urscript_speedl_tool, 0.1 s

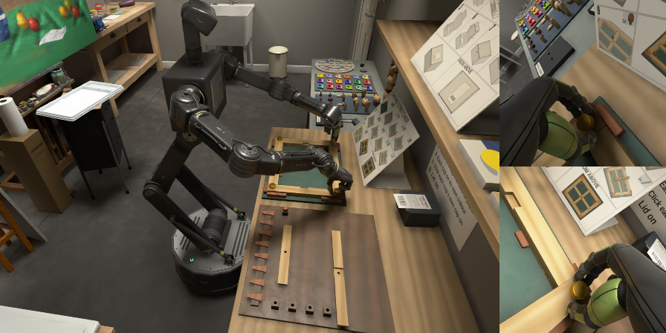R 323 874 962, 0 100 1, 93 0 37, 31, tips 15 24 125, 24 70 125, 6 70 125, -10 40 66, -21 39 59. L 381 872 1312, 0 100 0, -36 0 -93, 26, tips 15 -30 123, 24 -69 125, 5 -72 125, -10 -41 57, -22 -42 51. Base. Camera 926, -2 61 79, 100 3 0

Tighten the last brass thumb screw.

speedl(in_tool([0.000, 0.000, 0.000, 0.00, 0.00, 0.08]), a=5) # right
rq_move(188) # right
set_thumb([-0.001, 0.030, 0.000]) # right
set_index([0.000, -0.025, 0.000]) # right
set_middle([0.005, -0.025, 0.000]) # right
set_ring([0.000, 0.000, 0.000]) # right
set_little([0.000, 0.000, 0.000]) # right
speedl(in_tool([0.000, 0.000, 0.000, 0.00, 0.00, 0.07]), a=5) # left
rq_move(184) # left
set_thumb([0.000, 0.003, 0.010]) # left
set_index([0.000, 0.000, 0.000]) # left
set_middle([0.000, 0.000, 0.000]) # left
set_ring([0.001, 0.005, 0.044]) # left
set_little([0.003, 0.015, 0.046]) # left
set_base([0.000, 0.000, 0.00])
